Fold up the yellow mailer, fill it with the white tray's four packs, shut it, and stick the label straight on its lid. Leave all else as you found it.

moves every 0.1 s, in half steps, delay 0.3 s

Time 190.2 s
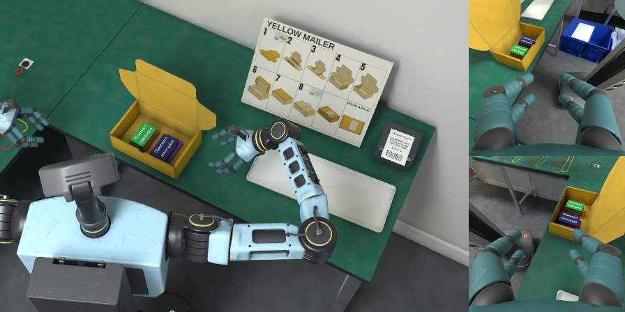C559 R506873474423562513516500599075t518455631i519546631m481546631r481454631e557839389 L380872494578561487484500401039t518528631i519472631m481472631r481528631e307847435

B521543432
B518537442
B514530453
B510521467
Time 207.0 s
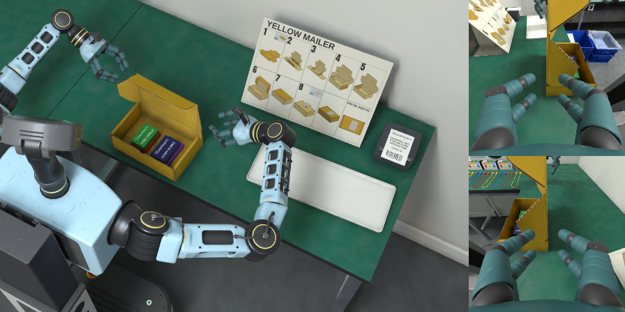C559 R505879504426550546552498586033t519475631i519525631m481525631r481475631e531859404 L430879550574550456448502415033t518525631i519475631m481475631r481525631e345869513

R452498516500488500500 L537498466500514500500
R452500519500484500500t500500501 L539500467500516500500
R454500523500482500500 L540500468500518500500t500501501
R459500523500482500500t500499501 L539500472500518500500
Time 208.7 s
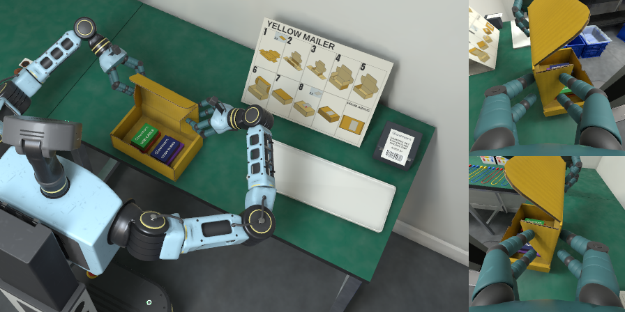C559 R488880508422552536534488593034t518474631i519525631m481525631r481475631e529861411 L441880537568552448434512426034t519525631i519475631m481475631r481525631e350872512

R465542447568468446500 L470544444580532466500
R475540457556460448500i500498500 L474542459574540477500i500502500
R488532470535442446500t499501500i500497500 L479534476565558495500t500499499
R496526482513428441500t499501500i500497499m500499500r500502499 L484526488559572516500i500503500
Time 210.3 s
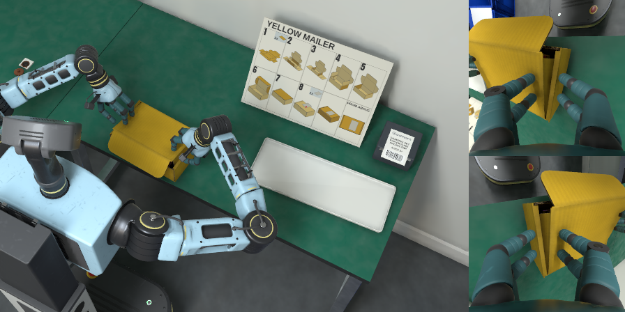C559 R481898492459588521429454553034t518475631i519526631m481525631r481475631e529860409 L431898522538589473420546538034t519525631i519475631m481475631r481525631e342872510

Ri500499500
hold
R502498497 Lt500505500i500495500m500495500r500505500
R522492485i500499499 L498496499i500494500
R545486472502502501500i500498499 L500490500496498502500
R563482471510512503500 L502472507483494509500i500498500
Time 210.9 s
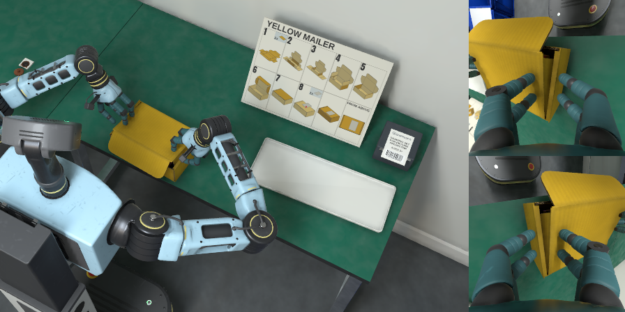C559 R481899492459589521429454553034t518475631i519526631m481525631r481475631e529860409 L431899522538589473420546538036t519526631i519474632m481474631r481526631e342872510

R569484483518518506500 L509454515466486514500
R570496524514506498500e505488484 L513442523452476516500
R570506570507486488500 L518436532445462512500
R565518612498462483500i500500501 L522428543444448520500
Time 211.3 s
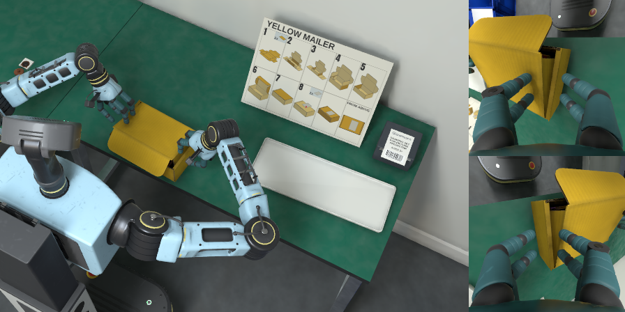C559 R488896489459587526432451554033t518475631i519525631m481525631r481475631e531858401 L431896523536588468417546533044t519530631i519470632m481471631r481530631e345871511

R553526633496450486500 L526420548449436529500
R529534635506450512500 L523416523463422534500
R505538626516458541500 L519418489476410537500
R482542608524472554500 L511422460486402540500e478468508
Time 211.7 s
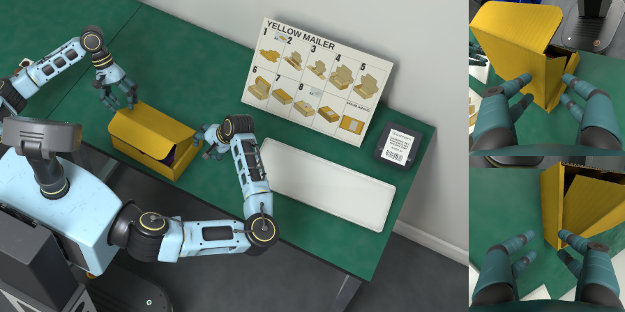C559 R499898502460589523423453544033t518475631i519525631m481525631r481475631e529859414 L434885529537580452409542499044t519530631i519470632m481470631r481530631e354867515

R463544586524482554500 L508424448491398541500
R451546566519490538500 L506426444492398539500
R443548547513496523500 L510428442495398539500
R440546534 L518432438503404535500
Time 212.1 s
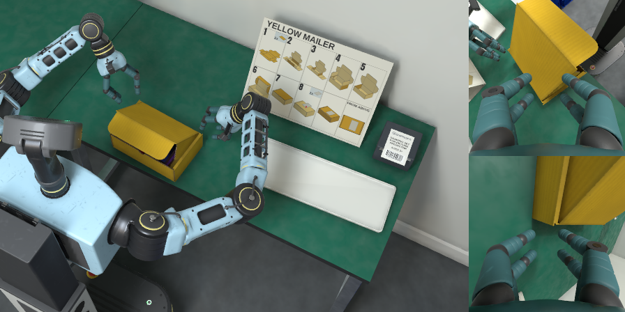C559 R499904520437575520429434525033t518475631i519525632m481525631r481475631e518864434 L437873526541584463415520452044t519530631i519470632m481470631r481530631e353862517

R442542525 L531442428518414532500e540424517
R458528515 L556462416545438523500e563406514
R474516507 L576484407573464517500e588394508
L592502399593488512500e616378492
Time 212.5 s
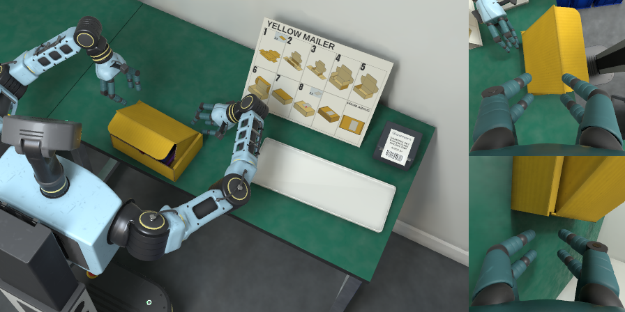C559 R490911527429567522436426520033t518475631i519525632m481525631r481475631e511868440 L439863518537592484447507415044t519530631i519470632m481470631r481530631e356854519

L593512400598502511500e632376474
L571512426575506508500e605400470
R500498497500500500500
R498498499 L514502483520504500500
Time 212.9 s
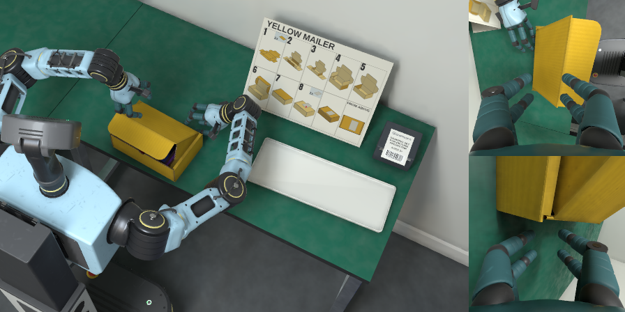C559 R487913528429567522436426520033t518475631i519525632m481525631r481475631e510869441 L452862505528592528458538418044t519530631i519470632m481470631r481530631e371837519

hold
hold
L500500497
hold
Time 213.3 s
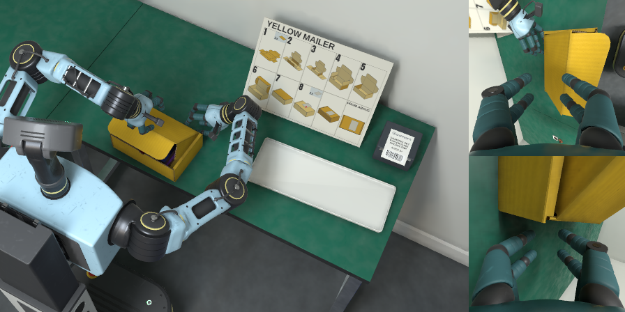C559 R487913528429567522436426520033t518475631i519525632m481525631r481475631e510869441 L457862500527585545455553428044t519530631i519470632m481470631r481530631e379829516

R498498496 L498504496
R495498491 L491522485
R491498485 L484546475
R489498479 L479564466500498500500
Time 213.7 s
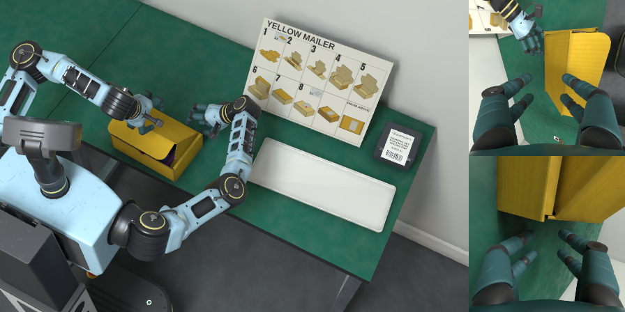C559 R487913528429567522436426520033t518475631i519525632m481525631r481475631e510869441 L457863500528585545455553428044t519530631i519470632m481470631r481530631e379829516

R487496477 L478574463
L482576468501498498500
R493496489 L489576481502500497500
L500572500504500495500
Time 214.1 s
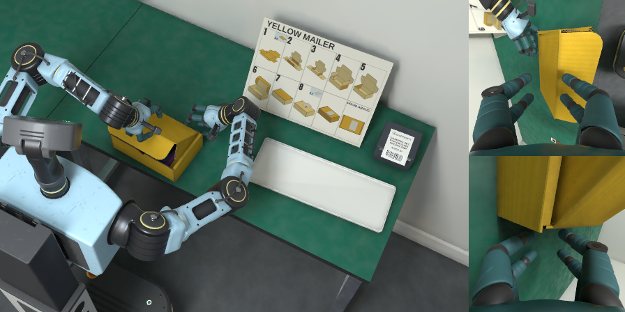C559 R486913526429567522436426520033t518475631i519525632m481525631r481475631e512870438 L455871496527585545456553428044t519530631i519470632m481470631r481530631e379833516

L508568516501500498500
Ri500501499 L516558528487500507500e492526504
L520550533472500516500
L515546527
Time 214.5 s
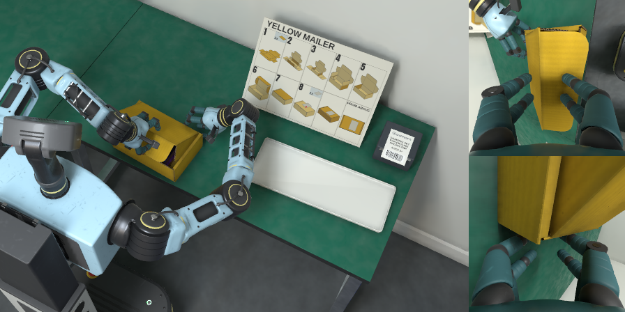C559 R486913525429567522436426520033t518475631i519524632m481525631r481475631e513871437 L454882495529584547457555428044t519530631i519470632m481470631r481531631e380838517

L506546512492500504500
L497546498512500491500r500498500
L491544488524500486500r500497499
Ri500502500 L491530488521500486500t500498500
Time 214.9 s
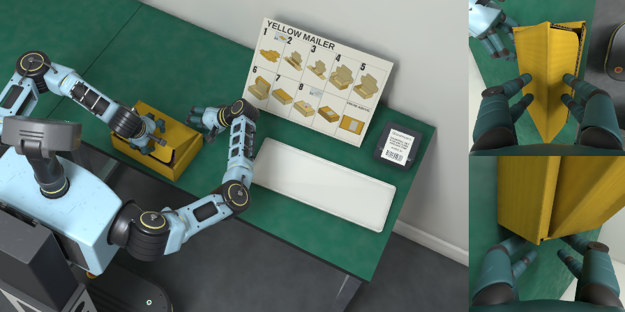C559 R486913525429567522436426520033t518475631i519524631m481525631r481475631e513871437 L457890498522590537453543423046t519531631i519470632m481470631r481532631e379842517

Ri500502501
Lt500497500r500497500
Lr500497500
hold
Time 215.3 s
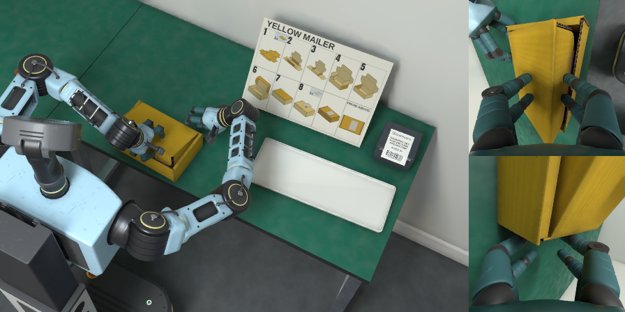C559 R486913525429567522436426520033t518475631i519525631m481525631r481475631e513871437 L456895497528584546457554428045t519531631i519470632m481470631r481531631e379844517

L500500500503500500500t499498499
hold
hold
Ri500502500 L500500500496500502500t500504500i500494500m500494500r500504500
L500502497488498506500t500511500i500490499m500490499r500510500
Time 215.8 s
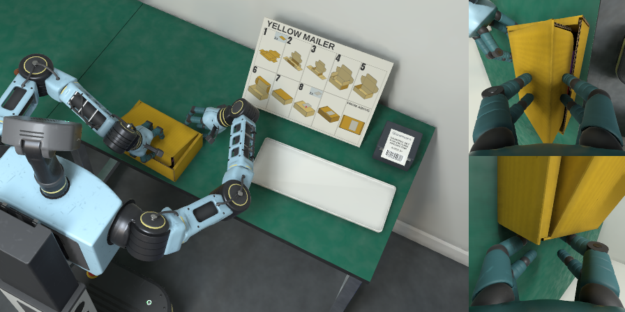C559 R486913525429567522436426520033t518475631i519525631m481525631r481475631e513871437 L456895497528584546457554428044t518530631i519470632m481470631r481530631e380844517

L497500495476498514500t500512500r500512500
Ri500503500 L496498492467500520500t500510500i500494500m500493500r500510500
L494498488463500522500t501503500m500497500r500505500
L491502485464500520500t501499500i500499500r500501500e496502502
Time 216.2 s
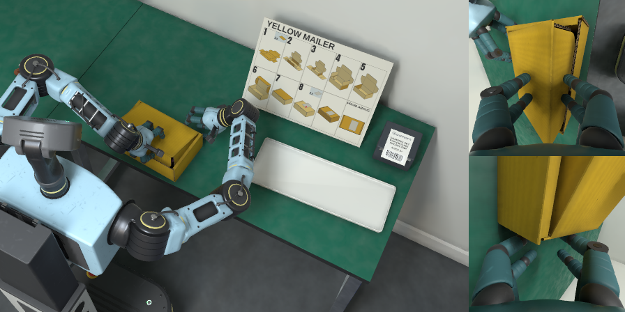C559 R486913525429567522436426520033t518475631i519525631m481525631r481475631e513871437 L456896497527586544456552426056t518536631i519464631m481465631r481535631e380844517

Re500496503 L491510485472500516500r500499500e500506500
Ri500501501 L490516487479500511500r500498500
L493524489485500509500
L493530492491500505500i500502500
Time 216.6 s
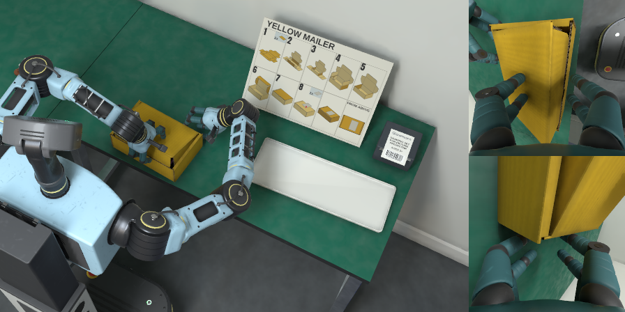C559 R486913525429567522436426520034t518475631i519526631m481525631r481475631e513871437 L455896495517595528452532419066t519541631i519459631m481459631r481542631e379845517

L495530493m500503500
Ri500499500 L495530493i500503500
L497528495497500500500
L495526496i500504500m500503500
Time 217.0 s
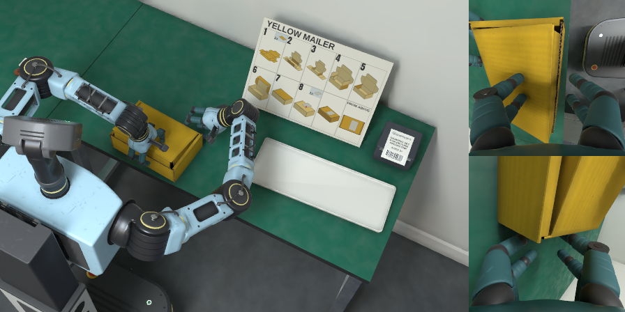C559 R486913525429567522436426520035t518475631i519526632m481525631r481475631e513870437 L454900493512597520450524416066t519540631i519458631m481458631r481540631e379847517

L497518498m500504500
hold
hold
Ri500499499 Li500503501m500504501
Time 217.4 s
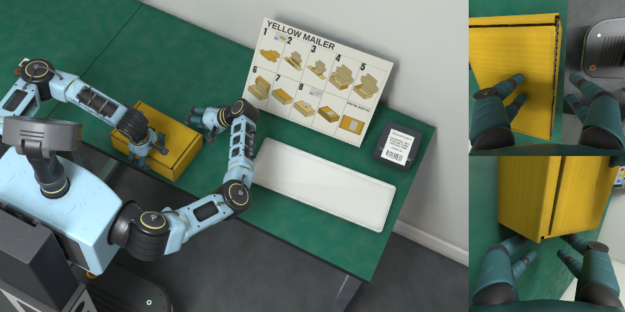C559 R486913525429567522436426520034t518475631i519526632m481525631r481475631e513870437 L454904493512597519450523416065t519540631i519459631m481459631r481540631e379850517

Li500504501
hold
hold
Lm500505500
R507484501t500505500i500496500m500494500r500504500 L497492498t500495500i500505500m500506500r500495500
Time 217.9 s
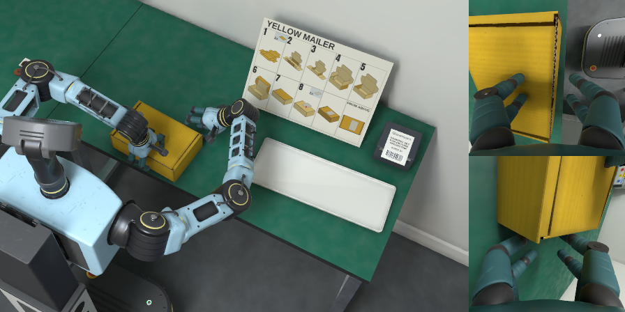C559 R485913525429567522436426520033t518475631i519525631m481525631r481475631e513870437 L454904493512597520450523416065t519540631i519459631m481459631r481540631e379850517

R521454506 L495468493m500505500
R533418503t500505500i500496500m500494500r500504500 L495444491t500495501r500495501
R545388492t500503500i500496500r500504500 L493426489t500495501i500505500m500505500r500495501
R566408481501504486500t500502499m500496498r500503499 L477424507497500500500t500495500i500505500m500505500r500495500
R599470481505512461500t500508498i500488497m500487496r500512497 L451434540491502498500t500495500i500505500m500505500r500495500
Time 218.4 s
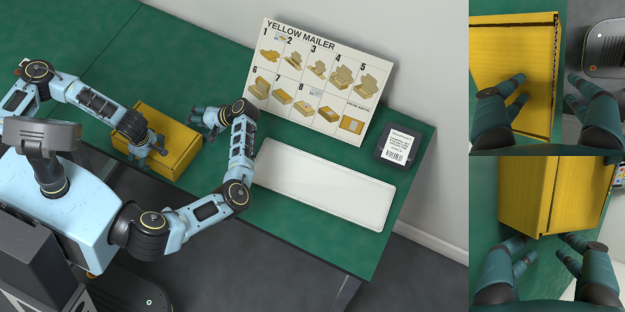C559 R487910525429567522436426520026t518479631i519522631m481521631r481478631e514868437 L453902492512597519450522416058t519536631i519463631m481463631r481537631e379848517

R626530485508518438500t500502499i500497499m500495498r500503499e538474458 L423444575485502496500t500495500i500505500m500505500r500495500e389484522
R648564489512520420500t500506498i500491497m500490497r500509497e537478453 L406452597482502494500t500495500i500505500m500505500r500495500e360490517
R662564488515518413500t500497501i500504502m500506502r500496502 L399454606481502492500t500495500i500506500m500505500r500495500e353492506
R673554481517516407500 L398454608479502494500t500494500i500506500m500506500r500494500
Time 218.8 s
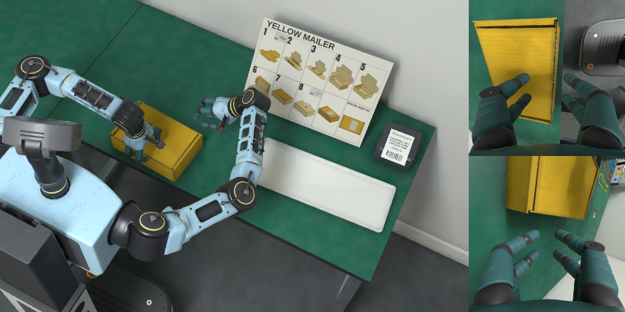C559 R499899523437573525430432521015t518485630i519516630m481513629r481484629e519863433 L450891494512598517450521416047t519531631i519468631m481468631r481532631e372845519

R679536476520512404500t500496502 L398454608479502494500t500494500i500506500m500506500r500494500
R682516472522506400500 L398454608479502494500t500494500i500506500m500506500r500494500
R675494472523498396500 L396454609479502494500t500494500i500506500m500506500r500494500
R665474472523492396500 L396454609479502494500t500494500i500506500m500506500r500494500
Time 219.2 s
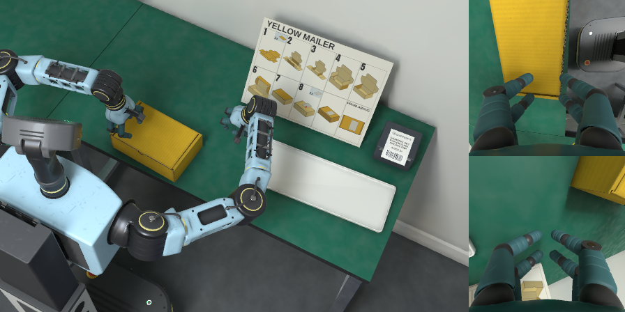C559 R524909522477591535409467525017t518483630i519516631m481515630r481484630e525860425 L435884510516598506449514415035t519524631i519474632m481473631r481526631e350844519

R646456472523486396500 L396456609481502495500t500494500i500506500m500506500r500494500
R626440472522478398500 L396456609481502495500t500494500i500506500m500506500r500494500
R602428474519472398500 L411464590484502495500t500494500i500506500m500506500r500494500e463488486
R577418477518464400500 L440474560t500495500i500506500m500506500r500494500
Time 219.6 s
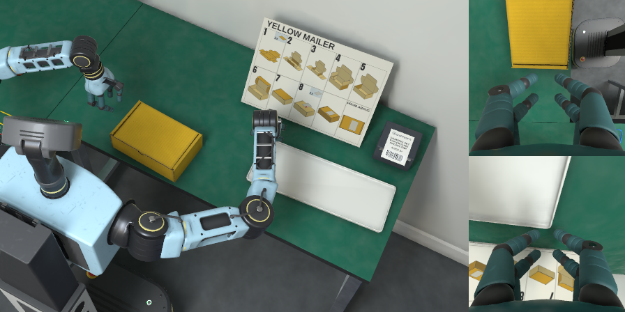C559 R552909518524585546404514524019t518482631i519518631m481517631r481482631e529858415 L420877526520598495449506414021t519517631i519480632m481480631r481519631e335843516

R547414479514458401500 Li500506500m500506500r500495500
R522416479510452403500 Lt500497498i500505498m500505498r500495498
R492422478506446408500 L496498502t500493497i500510496m500510496r500490496
R466430478502442410500 Lt499500500i500501500m500502500r500499500
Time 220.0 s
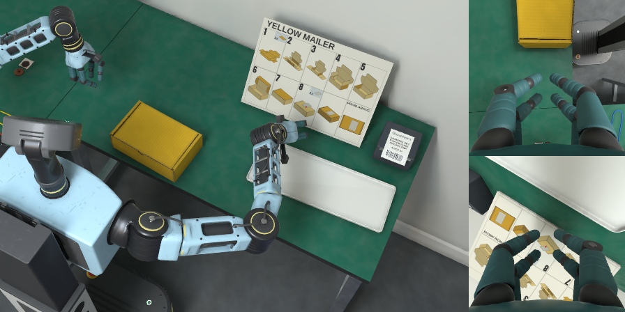C559 R569897514555559559421560515019t518482631i519518631m481517631r481482631e531856404 L408872539523596486448500415008t519510631i519487632m481487631r481512631e330842514

R440442479497438414500 Lt500502501
R420456475491436414500
R422472477490444429500
R442486483491460453500
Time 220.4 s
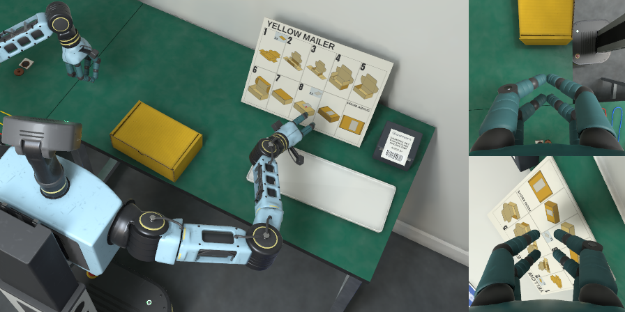C559 R569885512558529576456590500019t518482631i519518631m481517631r481482631e532854393 L407872540522597486448500415000t519507630i519492630m481492630r481507630e330842514

hold
hold
hold
hold
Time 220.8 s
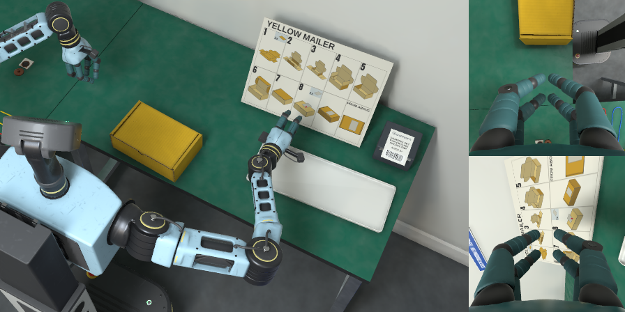C559 R558880509543515589491599488019t518482631i519518631m481517631r481482631e531852386 L407872540522597486448500415003t519509631i519491631m481491631r481509631e330842514

R497498498
B500497500
B501490500
B502480500
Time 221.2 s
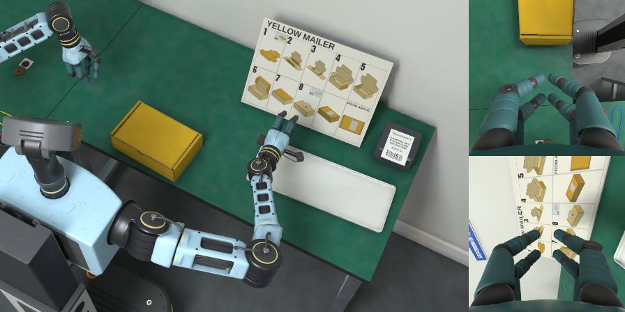C559 R558880509541515590494599487019t518482631i519518631m481517631r481482631e531852385 L407872540522597486448500415003t519509631i519491631m481491631r481509631e330842514

B503468500
B504458500
B506449500
B506442500
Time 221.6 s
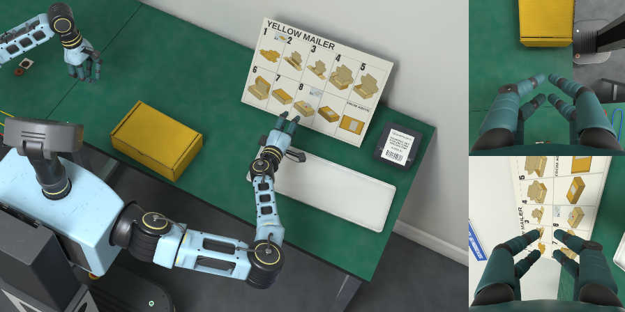C559 R562880507541515590494599487019t518482631i519518631m481517631r481482631e538852382 L411872539523596486448500415003t519509631i519491631m481491631r481509631e337842511

B507437500
B507434501
B507432501
B507432500
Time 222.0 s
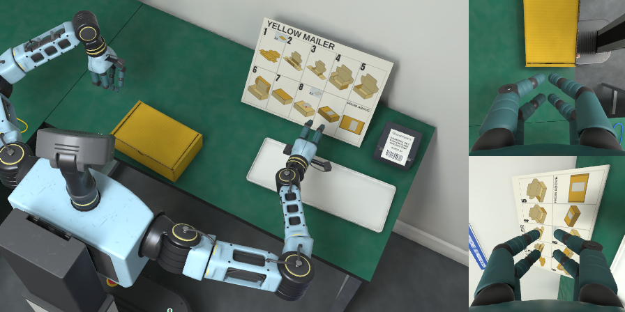C559 R583880499541515590494599487019t518482631i519518631m481517631r481482631e560852374 L432872531522597486448500415003t519509631i519491631m481491631r481509631e359842502

B507434500
B506439500
B505445500
R494496501501500498500 B505453500
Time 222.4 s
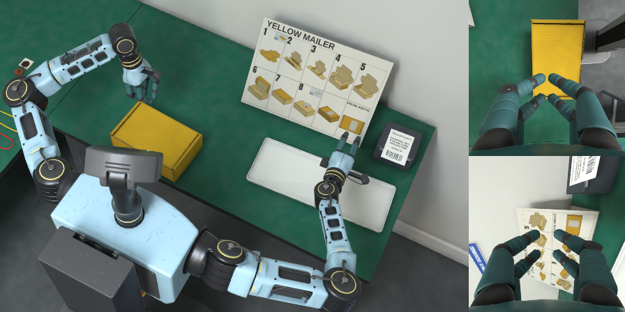C559 R609880489541514590494599487019t518482631i519518631m481517631r481482631e586852364 L459872520522597487448500415003t519509631i519491631m481491631r481509631e385842492

B504463500
B503473500
B502484500
hold
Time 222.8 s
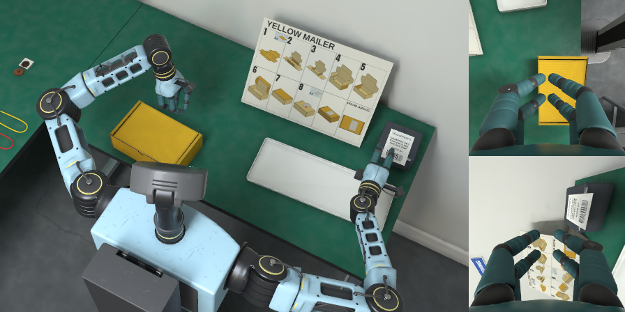C559 R629880481541514590494599487019t518482631i519518631m481517631r481482631e605852357 L479872512522597487448500415003t519509631i519491631m481491631r481509631e403842485

hold
hold
hold
hold
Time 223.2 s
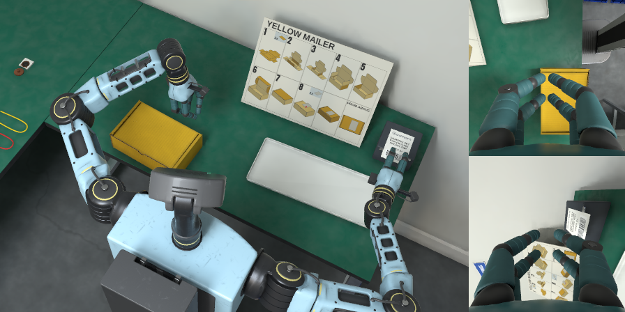C559 R635880479541514590494599487019t518482631i519518631m481517631r481482631e609852356 L485872510522597487448500415003t519509631i519491631m481491631r481509631e407842483

hold
hold
R497498498
hold
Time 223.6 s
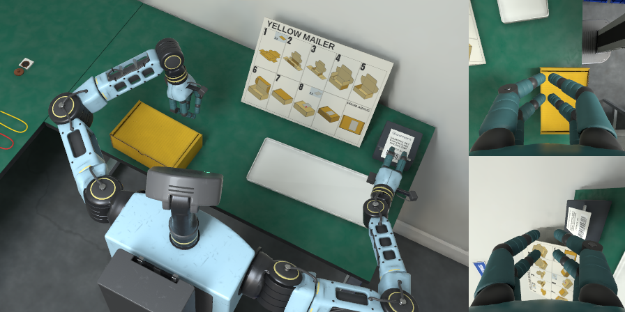C559 R634880479541514590494599487019t518482631i519518631m481517631r481482631e608852356 L484872510522597487448500415003t519509631i519491631m481491631r481509631e407842484

hold
hold
R502538501
R503576502
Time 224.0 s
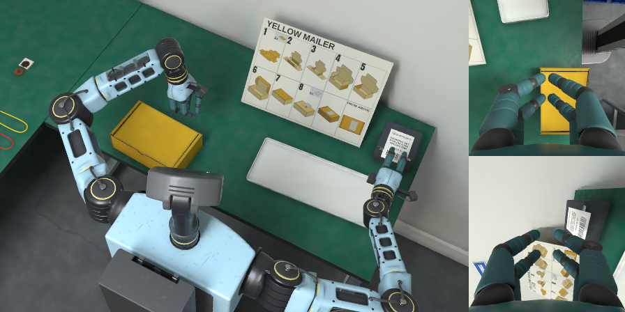C559 R634880479541514590494599487019t518482631i519518631m481517631r481482631e608852356 L484872510522597486448500415003t519509631i519491631m481491631r481509631e407842484

R506610505
R507618508
R509600515503500500500
R510572523
R514544531504500498500
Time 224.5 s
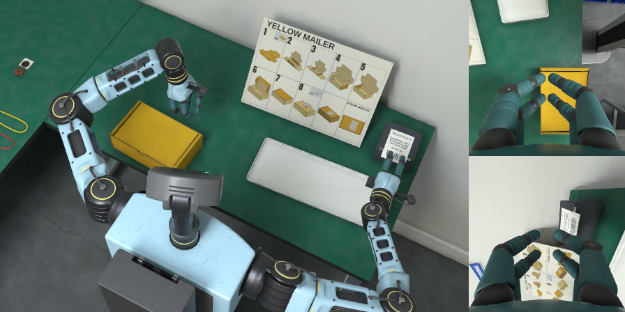C559 R635891480541514590495599487019t518482631i519518631m481517631r481482631e608858359 L484872510522597487448500414003t519509631i519491631m481491631r481509631e407842484

R516526535504500498500
R518516539507500498500
R517510536
R512506527504502498500
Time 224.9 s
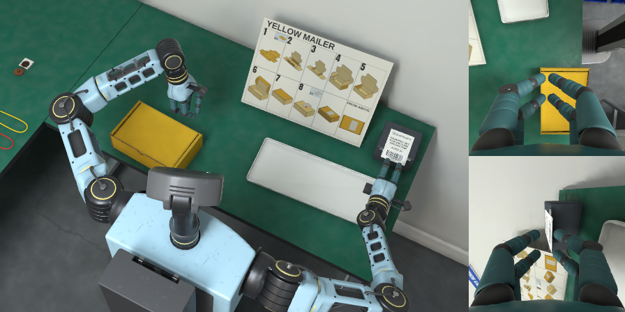C559 R637902484541512591495599489019t518482631i519518631m481517631r481482631e606865365 L484872510522597487448500414003t519509631i519491631m481491631r481509631e407842484

hold
hold
hold
hold
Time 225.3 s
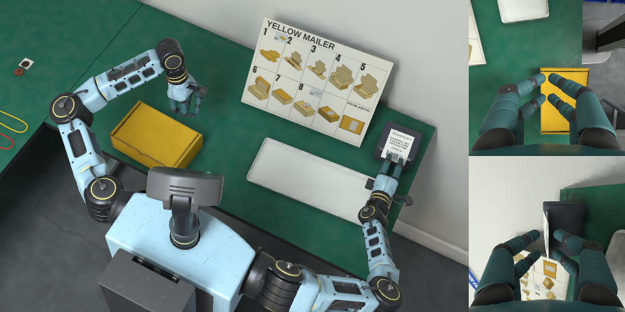C559 R640904489541509591496600492019t518482631i519518631m481517631r481482631e605868370 L484872510522597487448500415003t519509631i519491631m481491631r481509631e407842484

Rt500505500i500494500m500496500r500505500
hold
Rt500505500m500496500r500505500
Rt500505500i500494500m500495500r500505500
